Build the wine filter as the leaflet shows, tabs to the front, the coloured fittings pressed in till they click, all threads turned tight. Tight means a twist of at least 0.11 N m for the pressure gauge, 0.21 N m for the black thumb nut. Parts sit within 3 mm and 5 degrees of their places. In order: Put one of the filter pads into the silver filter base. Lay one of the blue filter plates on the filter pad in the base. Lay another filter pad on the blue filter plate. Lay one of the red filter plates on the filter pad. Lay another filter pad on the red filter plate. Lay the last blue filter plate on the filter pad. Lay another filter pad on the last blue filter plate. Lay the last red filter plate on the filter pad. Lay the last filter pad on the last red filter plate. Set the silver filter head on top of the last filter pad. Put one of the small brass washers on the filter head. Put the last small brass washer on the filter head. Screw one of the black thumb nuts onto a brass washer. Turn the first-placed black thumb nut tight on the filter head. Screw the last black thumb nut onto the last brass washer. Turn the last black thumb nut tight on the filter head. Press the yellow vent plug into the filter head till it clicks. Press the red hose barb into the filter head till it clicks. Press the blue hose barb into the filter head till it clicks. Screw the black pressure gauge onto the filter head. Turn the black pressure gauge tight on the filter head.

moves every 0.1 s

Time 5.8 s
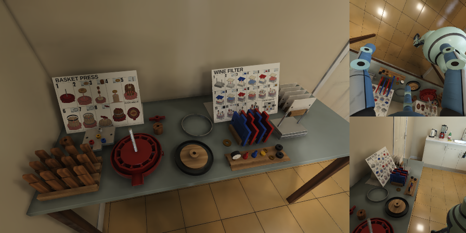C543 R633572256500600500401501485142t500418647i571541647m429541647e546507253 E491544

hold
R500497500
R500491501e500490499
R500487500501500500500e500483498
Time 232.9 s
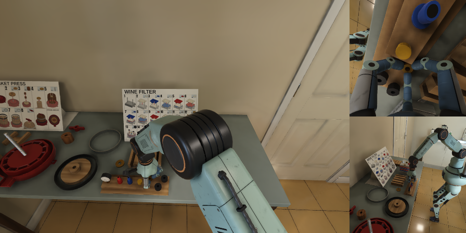C539 R473676353500600500508500600019t500482633i515509633m485508633e512554302 E501540

Rt500508493i488493490m513493490
Rt500509494
hold
Rt500508495i488494492
R500501500
hold
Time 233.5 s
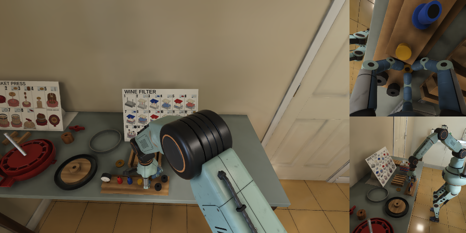C539 R473676353500600500508500600018t500483632i515508632m485508632e512554302 E501540

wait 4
R501499500
R501495500
R500488500
R500483500
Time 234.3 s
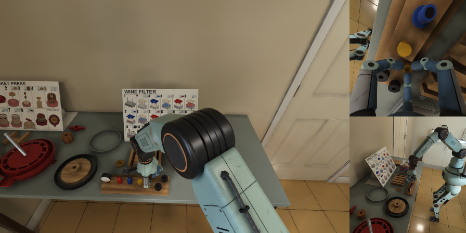C539 R474673353500600500508500600018t500483632i514508632m485508632e513552301 E501540

R501481501
R503480503500499500500
R507473506500498500500
R511467509500497500500
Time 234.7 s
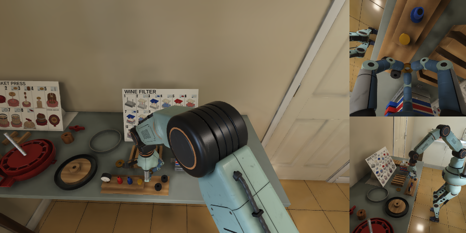C539 R476662355500600500506500600018t500483632i514508632m485508632e516547299 E501540

R517458513500496499500
R522450516500495499500
R529449517500494500500
R537454517499494500500
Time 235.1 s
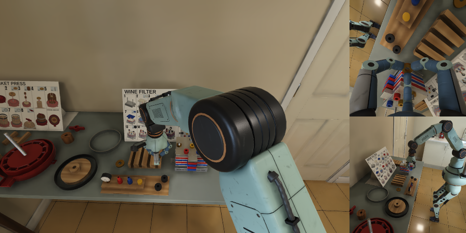C539 R487641361500600500497500600018t500483632i514508632m485508632e524538296 E501540

R545462519499495500500
R551470520500495500500
R556480521500495499500
R558489521500496499500
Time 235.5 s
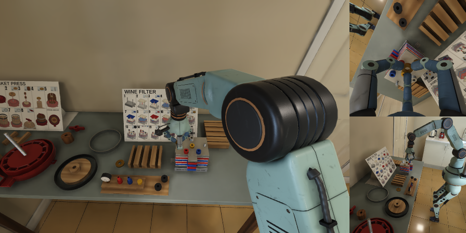C539 R509630370500600500490500599018t500483632i514508632m485508632e536532295 E501540

R558497521500496499500
R557504520500496499500
R550511516500497500500
R541514511500498500500
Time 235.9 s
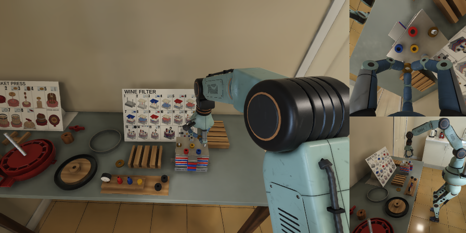C539 R533632378499600500485500599018t500483632i514508632m485508632e545534299 E501540

R528513506500498499500
R518511503
R508506501
R502502500500500500500
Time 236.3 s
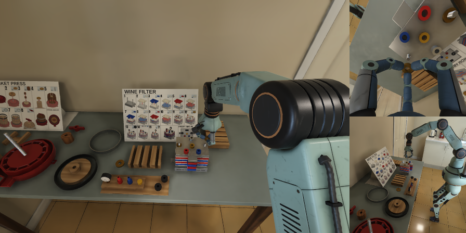C539 R540636379500600500483500599018t500483632i514508632m485508632e549536301 E501540

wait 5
R500501500
R499502500
R498504500
R498505499
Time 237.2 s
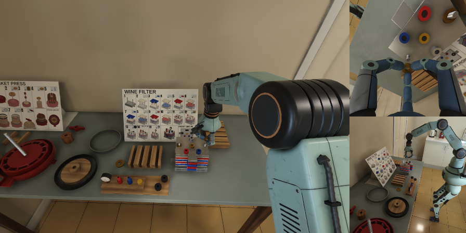C539 R539637379500600500483500599018t500483632i514508632m485508632e549536301 E501540

R498506499
R498505499
R498505499
R498505499
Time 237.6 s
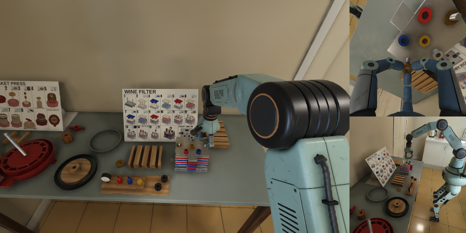C539 R538639379500600500483500599018t500483632i514508632m485508632e548537302 E501540

R498505499
R499505500
R499505500
R500505500
